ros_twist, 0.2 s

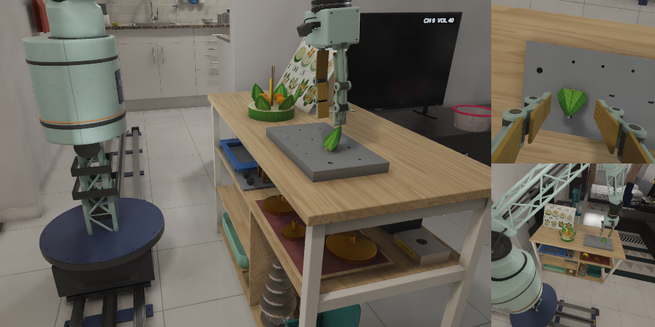R 667 -623 867, 6 -7 -100, -1 100 -7, 73. Camera 218 -1436 1119, 25 88 -40, 96 -27 0

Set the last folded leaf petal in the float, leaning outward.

twist: {linear: {x: 0.002, y: -0.005, z: -0.028}, angular: {x: 0.00, y: 0.00, z: 0.00}}
gripper: {position: 0.073}
